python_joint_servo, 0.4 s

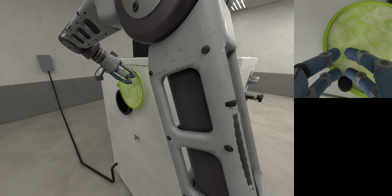R joints -20 15 82 -49 95 -1, 746 -17 1427, 10 -77 -63, 94 28 -18, 5, tips 18 -11 147, 18 10 146, -18 11 147, -18 -10 146. Torso joints 510. Base. Head -27 21. Camera 239 147 1522, 83 -43 -35, -46 -89 0
arm.servo_j([-0.343, 0.256, 1.430, -0.862, 1.656, -0.020])
arm.gripper.move(0.005)
arm.move_thumb(0.018, -0.011, 0.147)
arm.move_index(0.018, 0.010, 0.146)
arm.move_middle(-0.018, 0.011, 0.147)
arm.move_ring(-0.018, -0.010, 0.146)
torso.move(0.510)
base.move(0.000, 0.000, 0.000)
head.move(-0.474, 0.358)

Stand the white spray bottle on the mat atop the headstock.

arm.servo_j([-0.460, 0.313, 1.439, -0.835, 1.666, 0.104])
arm.gripper.move(0.037)
arm.move_thumb(0.018, -0.028, 0.146)
arm.move_index(0.018, 0.028, 0.146)
arm.move_middle(-0.018, 0.028, 0.146)
arm.move_ring(-0.018, -0.028, 0.146)
head.move(-0.471, 0.359)
